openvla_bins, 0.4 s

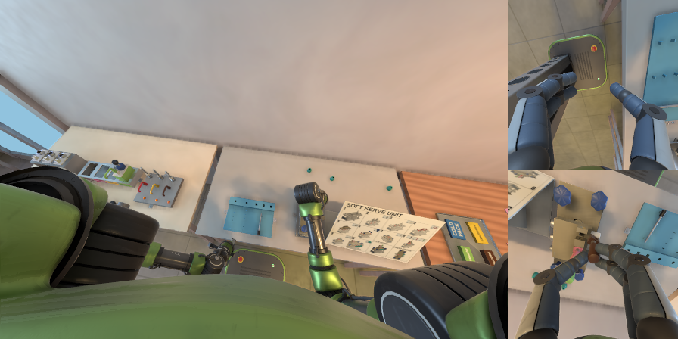R 259 185 808, 0 51 86, -98 18 -10, 7, tips 0 -14 145, 12 12 146, -12 8 146. L -126 419 849, 0 51 86, 41 -78 46, 48, tips 0 34 146, 12 -32 147, -12 -32 146. Base. Camera 1022, 0 -51 -86

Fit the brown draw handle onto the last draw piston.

134 127 129 126 130 132 0 128 128 128 128 128 128 128 128 128 128 128 128 128 128 128 99 128 128 128 128 128 128 128 128 128 128 128 128
